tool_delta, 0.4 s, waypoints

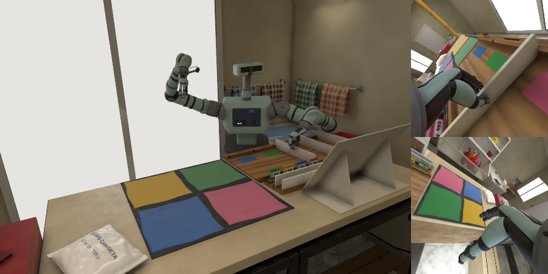R -126 241 1513, 0 100 0, -15 0 -99, 81, tips 13 -10 103, 18 89 104, 3 90 105. L 458 542 1422, -3 100 -1, 93 3 36, 9, tips 12 -27 105, 18 -50 106, 3 -49 105. Base. Camera 589, -2 31 95, 100 5 0

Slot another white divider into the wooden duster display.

R500500500500500500500 L500500500500500500514t500507500i500493500m500492500 B500500500
